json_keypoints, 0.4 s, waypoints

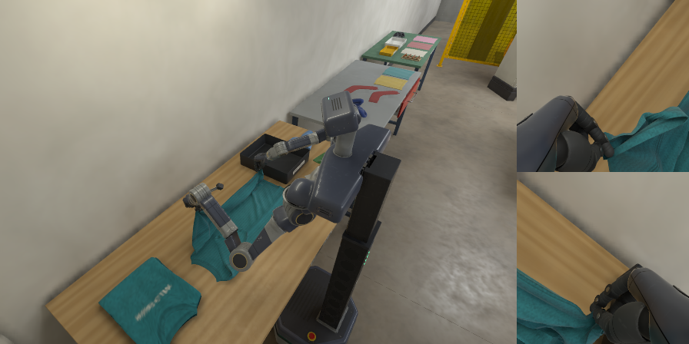R 556 -222 893, 9 0 -100, 100 0 9, 0, tips 20 52 120, 26 58 127, 5 39 118, -10 43 56, -22 41 51. L 563 275 984, 0 -1 -100, -94 35 -1, 0, tips 7 -53 118, 19 -38 117, 7 -45 63, -10 -43 56, -22 -42 51. Base. Camera -198 873 1987, 44 -63 -64, -82 -57 0
{"right": {"points": [544.6, -221.5, 1012.9, 546.0, -221.5, 892.5, 565.9, -221.6, 894.4], "thumb": [20.1, 51.6, 120.5], "index": [25.9, 58.4, 127.2], "middle": [5.0, 38.8, 117.8], "ring": [-10.4, 42.7, 56.2], "little": [-21.8, 41.4, 51.3]}, "left": {"points": [562.2, 276.0, 1104.1, 553.3, 278.6, 984.1, 572.0, 271.7, 984.2], "thumb": [7.2, -53.3, 118.3], "index": [19.5, -38.0, 117.2], "middle": [6.5, -45.2, 62.8], "ring": [-10.5, -42.5, 56.2], "little": [-22.0, -42.1, 51.2]}, "base": [0.0, 0.0, 0.000]}

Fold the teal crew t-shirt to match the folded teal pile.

{"right": {"points": [573.0, -221.8, 1009.0, 569.4, -222.3, 888.7, 589.4, -222.3, 889.7], "thumb": [20.6, 78.3, 102.9], "index": [18.4, 32.6, 115.7], "middle": [4.6, 37.1, 116.1], "ring": [-10.6, 42.9, 55.9], "little": [-21.4, 41.3, 51.3]}, "left": {"points": [611.4, 278.4, 1091.2, 606.9, 280.1, 970.9, 626.2, 274.8, 971.8], "thumb": [17.3, -62.7, 114.2], "index": [19.7, -35.8, 116.4], "middle": [6.6, -44.4, 63.5], "ring": [-10.7, -42.7, 55.9], "little": [-21.3, -41.2, 51.8]}}
